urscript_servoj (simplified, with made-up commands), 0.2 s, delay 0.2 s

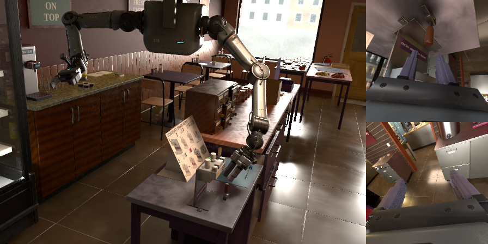R joints -8 90 -41 122 37 -18 -98, 497 -400 503, 96 14 -24, 9 -97 -22, 94. L joints 25 51 -65 53 -30 22 23, 431 407 123, 32 -49 -81, 84 54 0, 39. Torso joints 745. Base. Camera 1877 451 860, -93 -18 -32, -21 98 6
right: servoj([-0.1451, 1.5665, -0.7206, 2.1238, 0.6460, -0.3063, -1.7052])
right: rq_move(0)
left: servoj([0.4340, 0.8846, -1.1354, 0.9320, -0.5254, 0.3896, 0.4048])
left: rq_move(148)
set_torso([0.745])
set_base([0.000, 0.000, 0.0000])

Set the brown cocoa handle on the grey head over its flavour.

right: servoj([-0.1451, 1.5668, -0.7205, 2.1233, 0.6452, -0.3052, -1.7044])
left: servoj([0.4416, 0.8672, -1.1428, 0.9084, -0.5268, 0.3918, 0.3993])
set_base([0.000, 0.000, 0.0001])
